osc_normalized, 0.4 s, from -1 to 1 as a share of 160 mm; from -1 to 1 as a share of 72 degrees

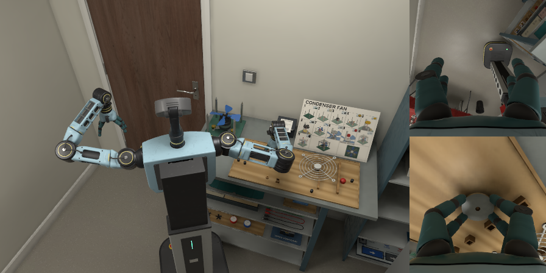R 239 -564 31, 0 0 -100, 21 -98 0, 37, tips 19 -26 131, 19 27 131, -19 27 131, -19 -27 131. L 339 321 314, 0 0 -100, 0 -100 0, 112, tips 19 66 131, 19 -66 131, -19 -66 131, -19 66 131. Base. Camera -1017 34 1457, 72 -11 -69, -18 -98 -4

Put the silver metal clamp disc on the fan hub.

[0.001, -0.004, 0.151, 0.000, 0.000, 0.000, 0.60, 0.000, 0.000, 0.000, 0.000, 0.000, 0.000, 0.000, 0.000, 0.000, 0.000, 0.000, 0.000, 0.000, 0.000, 0.000, 0.000, 0.000, 0.000, -1.00, 0.000, 0.000, 0.000, 0.000, 0.000, 0.000, 0.000, 0.000, 0.000, 0.000, 0.000, 0.000, 0.000, 0.000, 0.000]
